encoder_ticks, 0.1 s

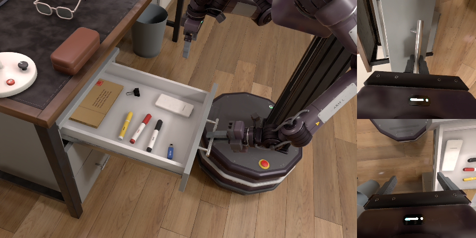R joints 13 -6 -50 102 14 -115 37, 368 71 175, 0 0 -100, 0 100 0, 110. L joints -58 -12 34 102 -37 21 85, 192 337 23, 89 0 -46, -46 0 -89, 12. Torso joints 531. Camera 228 968 802, 9 -65 -76, -95 -29 13
2191,1984,1483,3208,2210,738,2465,110,1384,1915,2436,3211,1623,2282,3014,12,531

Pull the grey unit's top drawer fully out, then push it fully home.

2191,1984,1483,3207,2210,739,2465,110,1358,1913,2445,3197,1605,2317,3002,0,531
